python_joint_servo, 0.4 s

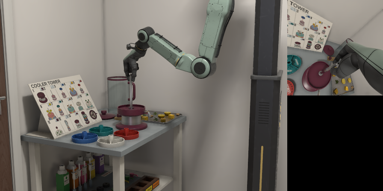R joints 9 7 115 -16 -89 23, 583 -119 269, 0 0 -100, 80 -59 0, 6, tips 19 38 148, 22 74 150, 8 53 79, -13 50 71. Torso joints 832. Camera -238 1842 548, 35 -92 -17, -93 -36 -1
arm.servo_j([0.157, 0.128, 2.009, -0.280, -1.551, 0.400])
arm.gripper.move(0.006)
arm.move_thumb(0.019, 0.038, 0.148)
arm.move_index(0.022, 0.074, 0.150)
arm.move_middle(0.008, 0.053, 0.079)
arm.move_ring(-0.013, 0.050, 0.071)
torso.move(0.832)

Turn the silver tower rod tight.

arm.servo_j([0.145, 0.132, 2.003, -0.309, -1.562, 0.443])
arm.gripper.move(0.001)
arm.move_thumb(0.020, 0.042, 0.148)
arm.move_index(0.021, 0.069, 0.150)
arm.move_middle(0.008, 0.053, 0.089)
arm.move_ring(-0.013, 0.048, 0.080)
